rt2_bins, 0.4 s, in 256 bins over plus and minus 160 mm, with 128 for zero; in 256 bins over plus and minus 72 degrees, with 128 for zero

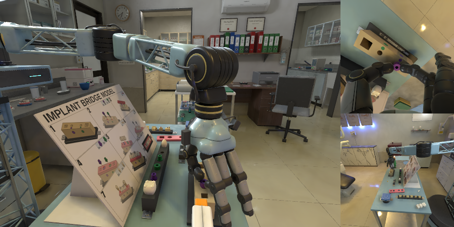R 907 -93 928, 0 0 -100, 66 -75 0, 13, tips 0 -20 157, 30 103 173, 0 16 159, -30 103 172. Camera 916 -481 1224, -23 93 -29, 97 23 -1

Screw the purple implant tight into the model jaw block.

0 128 128 127 128 127 73 255 128 129 128 128 126 129 128 127 128 128 125 130
